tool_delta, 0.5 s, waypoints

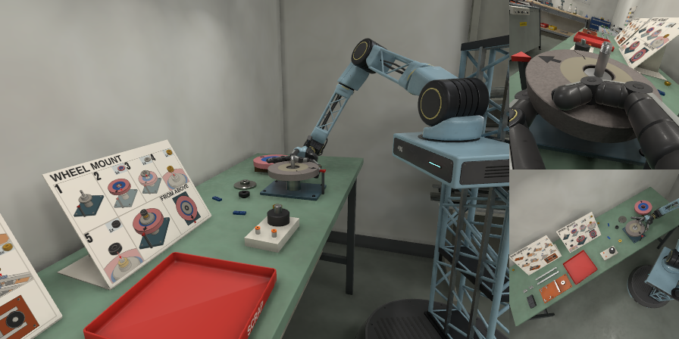R 151 358 1239, -41 13 -90, -90 -20 38, 152, tips 0 -82 175, 30 -25 119, 0 126 156, -30 87 177. Camera 439, -2 27 96, 100 6 0

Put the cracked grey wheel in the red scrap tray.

R521505498499502501500t500505503i500499500m500500500r500501500
